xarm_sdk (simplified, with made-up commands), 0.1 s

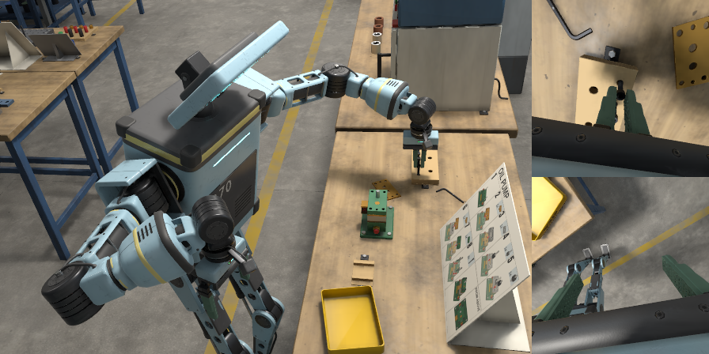R 340 -360 321, 0 0 -100, 0 -100 0, 110. L 439 572 71, 0 1 -100, -94 -34 0, 12. Base. Camera 910 -943 1196, -48 65 -59, 85 52 -11
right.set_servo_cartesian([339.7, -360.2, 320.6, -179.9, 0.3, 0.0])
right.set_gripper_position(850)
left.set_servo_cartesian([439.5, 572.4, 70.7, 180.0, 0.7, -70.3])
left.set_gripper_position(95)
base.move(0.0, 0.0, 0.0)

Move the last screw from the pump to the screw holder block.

right.set_servo_cartesian([339.9, -359.8, 320.6, -179.9, 0.3, 0.0])
left.set_servo_cartesian([439.5, 572.4, 69.7, 180.0, 0.7, -70.3])
left.set_gripper_position(404)
base.move(0.0, 0.1, 0.0)
